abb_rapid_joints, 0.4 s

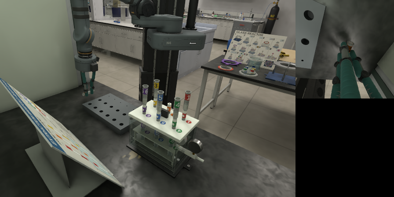R joints 81 -11 57 123 -115 7 28, 166 -447 41, -8 -6 -100, 23 -97 4, 23. Torso joints 867. Camera 1062 -300 485, -86 17 -48, 17 98 5
MoveAbsJ [80.8,-11.3,57.4,123.3,-114.5,6.5,28.3], vmax, fine, tool0;
g_MoveTo 22.9;
Set_torso [866.6];

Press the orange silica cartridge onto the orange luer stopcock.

MoveAbsJ [100.6,-47.5,51.9,128.3,-136.4,9.6,66.6], vmax, fine, tool0;
g_MoveTo 0.2;
